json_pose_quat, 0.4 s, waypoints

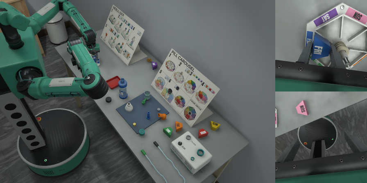R 357 -120 203, 0 0 -100, 0 -100 0, 110. L 486 159 40, -1 -1 -100, -97 23 0, 42. Base. Camera 263 -1215 1239, 26 60 -76, 92 -39 1
{"right": {"position": [0.357, -0.120, 0.203], "rotation": [0.002, -1.000, 0.000, 0.000], "gripper": 0.110}, "left": {"position": [0.486, 0.159, 0.040], "rotation": [0.004, 0.619, -0.785, 0.001], "gripper": 0.042}, "base": [0.000, 0.000, 0.000]}

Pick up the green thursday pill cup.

{"right": {"position": [0.356, -0.120, 0.203]}, "left": {"position": [0.487, 0.159, 0.065]}}
